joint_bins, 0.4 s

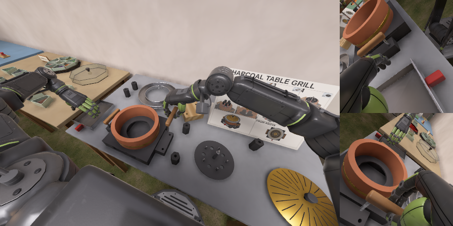R joints 86 14 -79 99 94 -56 -7, 382 144 166, -2 14 -99, 0 99 14, 13, tips 16 32 124, 24 60 125, 6 60 125, -10 43 56, -22 42 51. L joints 80 86 -93 50 129 -101 -125, 293 619 56, 2 -2 -100, -4 100 -2, 96, tips 15 30 113, 21 -124 112, 4 -124 114, -13 -124 110, -29 -119 91. Torso joints 402. Base. Head 23 48. Camera 94 35 519, 62 26 -75, 39 -92 0

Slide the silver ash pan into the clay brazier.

128 128 128 128 128 128 128 0 128 128 128 128 128 128 128 128 128 128 128 128 128 128 128 126 127 127 126 129 129 126 255 128 128 128 128 128 128 128 128 128 128 128 128 128 128 128 128 128 128 128 128 128
